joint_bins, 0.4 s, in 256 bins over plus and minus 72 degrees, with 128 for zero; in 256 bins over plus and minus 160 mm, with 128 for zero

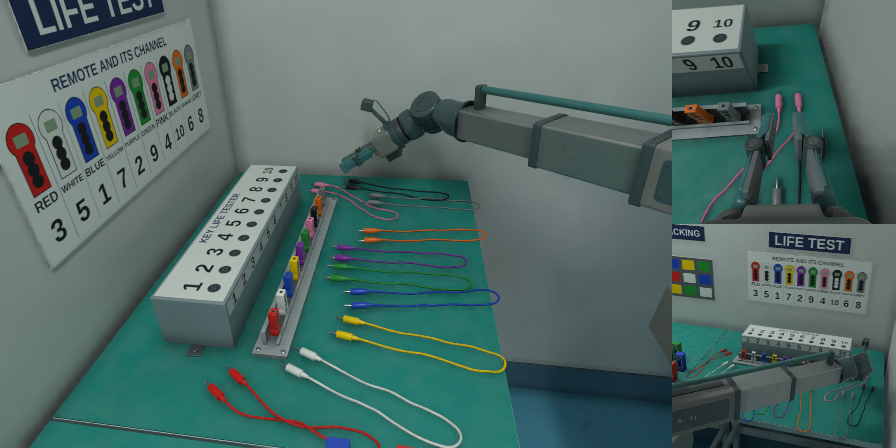R joints -44 86 152 152 47 -51 117, 603 716 83, 3 82 -57, 100 -4 0, 20. Torso joints 579. Base. Camera -385 571 538, 83 15 -53, 16 -99 -4

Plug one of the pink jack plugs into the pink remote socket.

123 124 143 143 128 134 128 52 128 128 128 128
